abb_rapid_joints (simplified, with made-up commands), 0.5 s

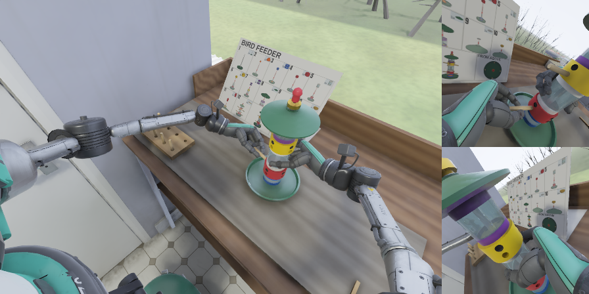R joints 89 21 -122 48 16 56 147, 581 -3 1074, -48 79 -39, 85 52 0, 42, tips 15 16 124, 23 71 125, 7 75 124, -11 44 56, -22 42 51. L joints 58 32 -63 58 129 -44 -3, 603 62 1013, -24 -87 -44, -97 24 6, 0, tips 19 -38 125, 19 -59 125, 6 -43 73, -10 -40 66, -22 -39 60. Torso joints 366. Base. Camera 200 -159 1538, 48 47 -74, 69 -73 -1
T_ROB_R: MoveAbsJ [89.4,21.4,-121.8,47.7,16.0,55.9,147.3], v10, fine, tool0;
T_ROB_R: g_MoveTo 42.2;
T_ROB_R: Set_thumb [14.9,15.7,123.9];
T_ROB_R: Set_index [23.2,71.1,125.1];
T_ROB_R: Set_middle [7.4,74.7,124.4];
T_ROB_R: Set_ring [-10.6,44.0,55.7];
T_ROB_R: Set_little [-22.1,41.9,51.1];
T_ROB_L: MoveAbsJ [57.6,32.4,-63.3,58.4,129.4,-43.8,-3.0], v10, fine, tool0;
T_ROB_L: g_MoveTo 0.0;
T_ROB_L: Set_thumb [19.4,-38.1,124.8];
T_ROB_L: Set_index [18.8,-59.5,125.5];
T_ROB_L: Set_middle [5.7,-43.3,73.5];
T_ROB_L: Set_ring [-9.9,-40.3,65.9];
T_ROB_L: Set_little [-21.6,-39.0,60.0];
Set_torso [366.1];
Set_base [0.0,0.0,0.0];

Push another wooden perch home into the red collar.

T_ROB_R: MoveAbsJ [89.1,21.1,-121.7,47.3,16.1,56.1,147.3], v10, fine, tool0;
T_ROB_R: g_MoveTo 27.3;
T_ROB_R: Set_thumb [15.8,62.9,106.8];
T_ROB_R: Set_index [21.0,49.3,118.4];
T_ROB_R: Set_middle [5.2,53.4,116.3];
T_ROB_R: Set_ring [-10.2,43.0,55.7];
T_ROB_R: Set_little [-21.3,40.9,51.9];
T_ROB_L: MoveAbsJ [58.3,30.9,-62.9,55.2,129.6,-47.0,-5.4], v30, fine, tool0;
T_ROB_L: Set_thumb [19.1,-42.1,123.7];
T_ROB_L: Set_index [18.8,-56.8,124.5];
T_ROB_L: Set_middle [5.7,-43.4,74.4];
T_ROB_L: Set_little [-21.3,-39.0,60.1];
Set_base [0.0,-0.1,0.0];
